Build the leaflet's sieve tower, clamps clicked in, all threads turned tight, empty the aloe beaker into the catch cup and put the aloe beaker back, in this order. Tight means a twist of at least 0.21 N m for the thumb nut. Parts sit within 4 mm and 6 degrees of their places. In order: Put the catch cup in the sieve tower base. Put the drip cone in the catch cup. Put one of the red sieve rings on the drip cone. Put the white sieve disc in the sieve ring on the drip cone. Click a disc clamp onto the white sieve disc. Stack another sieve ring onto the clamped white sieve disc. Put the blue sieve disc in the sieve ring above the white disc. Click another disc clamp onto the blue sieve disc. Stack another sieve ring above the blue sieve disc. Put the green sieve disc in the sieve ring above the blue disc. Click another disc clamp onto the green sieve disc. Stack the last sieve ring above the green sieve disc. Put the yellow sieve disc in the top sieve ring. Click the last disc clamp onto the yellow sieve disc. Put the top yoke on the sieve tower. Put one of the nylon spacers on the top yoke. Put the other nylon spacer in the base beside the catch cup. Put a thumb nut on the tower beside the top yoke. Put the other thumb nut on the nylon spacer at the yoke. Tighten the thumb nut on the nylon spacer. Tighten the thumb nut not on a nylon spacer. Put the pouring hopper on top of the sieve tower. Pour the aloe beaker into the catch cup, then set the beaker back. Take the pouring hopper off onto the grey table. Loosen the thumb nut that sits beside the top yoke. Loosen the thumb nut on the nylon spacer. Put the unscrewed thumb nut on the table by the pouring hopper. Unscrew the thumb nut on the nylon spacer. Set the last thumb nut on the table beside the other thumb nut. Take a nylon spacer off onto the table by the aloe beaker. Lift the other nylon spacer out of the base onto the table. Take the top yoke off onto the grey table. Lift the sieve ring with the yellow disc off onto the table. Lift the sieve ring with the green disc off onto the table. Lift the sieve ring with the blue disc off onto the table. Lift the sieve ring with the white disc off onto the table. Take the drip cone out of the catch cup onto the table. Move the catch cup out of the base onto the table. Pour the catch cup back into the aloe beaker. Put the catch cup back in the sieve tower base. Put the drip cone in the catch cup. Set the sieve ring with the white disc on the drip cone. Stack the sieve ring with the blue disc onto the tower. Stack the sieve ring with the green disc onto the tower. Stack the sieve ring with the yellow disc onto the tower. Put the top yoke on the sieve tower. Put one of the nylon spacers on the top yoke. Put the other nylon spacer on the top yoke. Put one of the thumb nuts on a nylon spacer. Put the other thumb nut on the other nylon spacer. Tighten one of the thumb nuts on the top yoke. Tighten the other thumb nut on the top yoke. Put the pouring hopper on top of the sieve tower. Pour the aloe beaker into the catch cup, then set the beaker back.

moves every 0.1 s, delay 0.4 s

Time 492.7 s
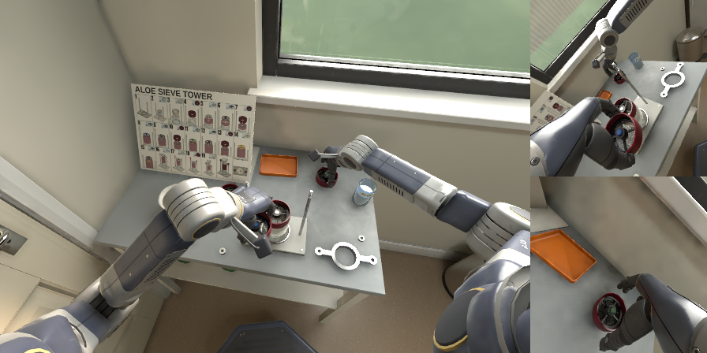C551 R552653382500600500499500600092t515493624i524600625m506600625r490540566l478539560e601589293 L495620316499600499441499419070t515495625i524411625m507410625r490457556l478458551e423620271 E495552

L504503509501499500500
hold
L499500499
hold
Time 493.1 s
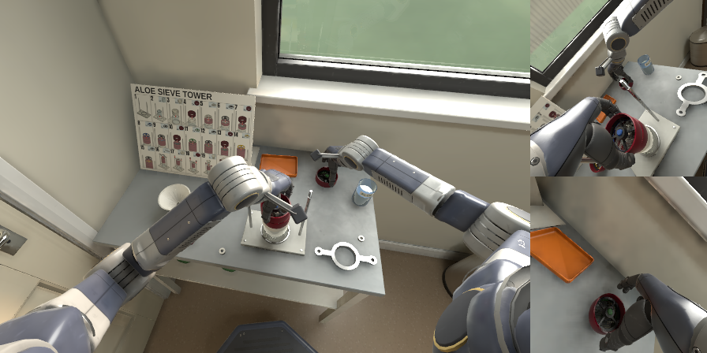C551 R553654383500600500500500600092t515493624i524600625m506600625r490540566l478539560e600590293 L505623329499600499447499415070t515495625i524411625m507410625r490457556l478458551e430614283 E495552

hold
hold
hold
R498499499
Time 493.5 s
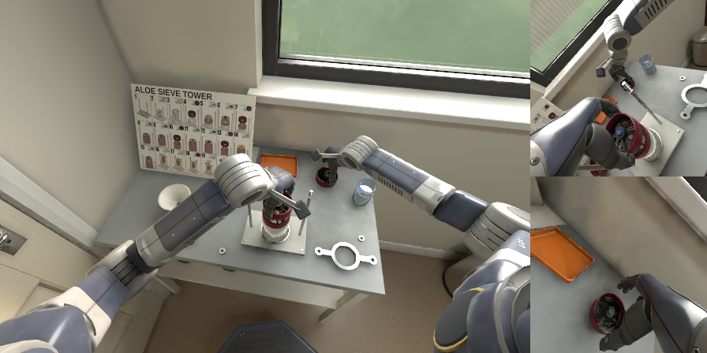C551 R553654383500600500500500600092t515493624i524600625m506600625r490540566l478539560e600590293 L506623331499600500447500415070t515495625i524411625m507410625r490457556l478458551e431613285 E495552

hold
hold
hold
R499505498500499500500 L498503498
